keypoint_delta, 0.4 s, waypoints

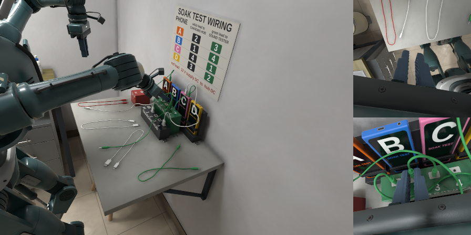R 9 463 864, 65 65 39, 51 0 -86, 9. L -354 295 861, 8 100 0, 9 0 -100, 13. Base. Camera 606, 8 55 83, 99 -14 0

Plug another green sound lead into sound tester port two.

R500510500504498493496498507 L500500500500500500500500500 B500500500
